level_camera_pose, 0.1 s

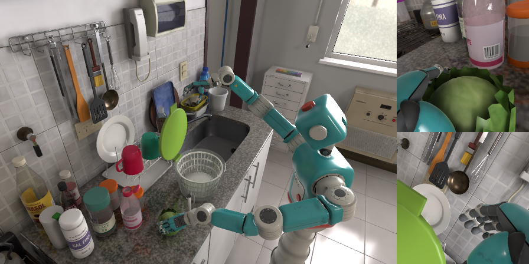R -16 431 884, -45 83 -34, -87 -33 36, 52, tips 10 0 82, 14 62 83, 3 62 83, -8 63 80, -18 62 71. L -82 774 568, -38 74 55, 85 5 52, 63, tips 12 22 73, 14 -81 74, 3 -81 75, -8 -82 73, -19 -78 60. Camera 818, 2 56 83, 100 -3 0
R496608471455583466413467536052t500500500i500500500m500500500r500500500l500500500 L479693392462574555585505552063t500500500i500500500m500500500r500500500l500500500

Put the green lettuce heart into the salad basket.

Rl500501500 L480693392462574555585505552063t496496502i500503502m500502502l500501501
